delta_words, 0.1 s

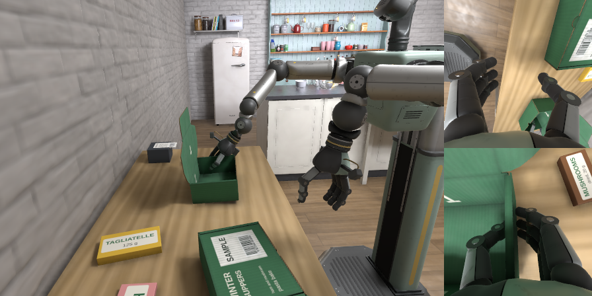R -60 498 1164, -61 79 0, 0 0 100, 7, tips 0 -21 144, 23 4 147, 0 4 146, -23 4 147. L 245 385 657, -24 97 0, -95 -24 -21, 72, tips 0 46 145, 23 -44 147, 0 -44 147, -23 -44 147. Base. Camera 541, -1 34 94, 100 3 0

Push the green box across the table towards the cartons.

R right 1 up 1 near 2 tipright 1 open 1t500500499i500500500m500501499r500501499 L right 0 open 1m500500500r500500500 B500500500
